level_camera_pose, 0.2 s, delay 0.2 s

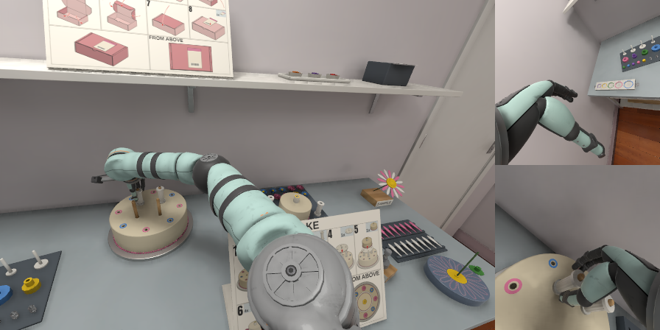R -351 477 602, -2 100 2, -16 -3 99, 42, tips 13 12 105, 20 67 106, 5 67 105. L -485 108 -274, 0 100 0, 91 0 -41, 81, tips 13 10 103, 18 -89 104, 3 -90 105. Base. Head -66 27. Camera 615, 4 48 88, 100 -8 0
R412619400498600502484497599042t500500500i500500500m500500500 L379527182500600500591500459081t500500500i500500500m500500500 B500500500 E500500

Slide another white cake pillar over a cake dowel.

R412616400498600502484497599044t500499500i500501500m500501500 E501500
